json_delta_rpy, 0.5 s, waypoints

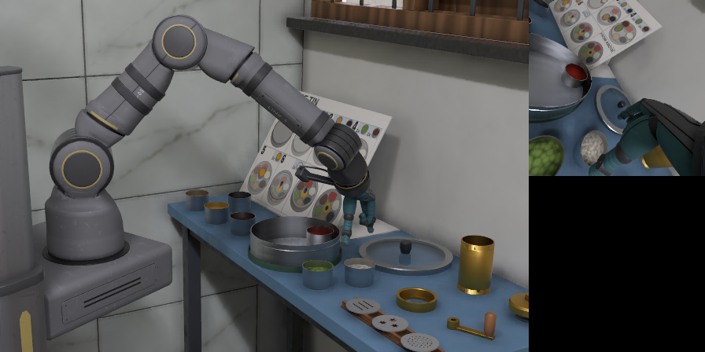R 419 -340 895, 0 0 -100, 100 -2 0, 54, tips 12 -6 105, 12 85 105, 5 36 62. Base. Camera -802 -1004 1384, 78 56 -27, 59 -81 1

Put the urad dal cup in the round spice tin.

{"arm": {"position": {"x": -1.2, "y": -2.9, "z": -33.2}, "rotation": {"roll": -0.2, "pitch": -0.1, "yaw": -0.1}, "thumb": {"thumb_x": 0.1, "thumb_y": 0.8, "thumb_z": 0.0}, "index": {"index_x": 0.1, "index_y": -1.3, "index_z": 0.1}, "middle": {"middle_x": 0.0, "middle_y": 0.1, "middle_z": -0.4}}}
